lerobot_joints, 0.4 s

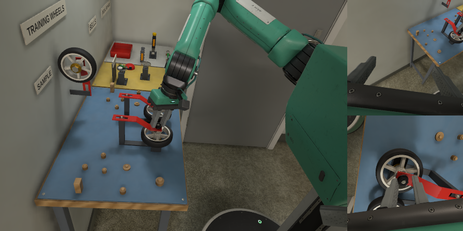R joints 117 43 -126 123 -95 61 -41, 520 -188 932, 22 3 -98, 85 48 21, 27. L joints 27 72 30 144 -80 90 16, 378 317 1208, 71 -39 -59, -59 -79 -18, 110. Torso joints 596. Base. Camera 552 392 1413, -11 -79 -61, -99 4 13
{"right_j1.pos": 116.9, "right_j2.pos": 43.1, "right_j3.pos": -125.6, "right_j4.pos": 122.5, "right_j5.pos": -94.7, "right_j6.pos": 61.1, "right_j7.pos": -41.2, "right_grip.pos": 24, "left_j1.pos": 26.7, "left_j2.pos": 71.6, "left_j3.pos": 30.2, "left_j4.pos": 143.9, "left_j5.pos": -79.5, "left_j6.pos": 90.1, "left_j7.pos": 16.0, "left_grip.pos": 100, "t1.pos": 596.4, "forward.pos": 0.0, "left.pos": 0.0, "turn_left.pos": 0.0}

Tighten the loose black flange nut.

{"right_j1.pos": 115.5, "right_j2.pos": 41.0, "right_j3.pos": -124.2, "right_j4.pos": 116.8, "right_j5.pos": -83.3, "right_j6.pos": 65.0, "right_j7.pos": -98.9, "right_grip.pos": 24, "left_j1.pos": 26.7, "left_j2.pos": 71.5, "left_j3.pos": 30.3, "left_j4.pos": 143.9, "left_j5.pos": -79.5, "left_j6.pos": 90.2, "left_j7.pos": 16.0, "left_grip.pos": 100, "t1.pos": 596.3, "forward.pos": 0.0, "left.pos": 0.0, "turn_left.pos": 0.0}
